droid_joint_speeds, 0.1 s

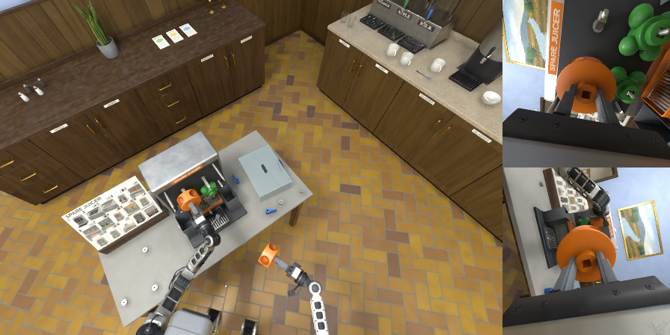R joints 21 59 -21 99 146 -50 -172, 476 -203 299, 36 93 0, 0 0 100, 37. L joints 46 4 -27 89 -58 -84 -38, 618 263 386, 66 75 0, 0 0 -100, 37. Torso joints 407. Base. Camera 276 -204 1574, 46 17 -87, 25 -97 -6

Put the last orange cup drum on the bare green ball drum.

[-0.01, 0.00, 0.00, 0.01, 0.00, 0.00, 0.00, 1.00, 0.09, 0.10, 0.11, -0.21, 0.11, 0.20, 0.08, 0.75, 0.000, 0.000, 0.000, 0.00]
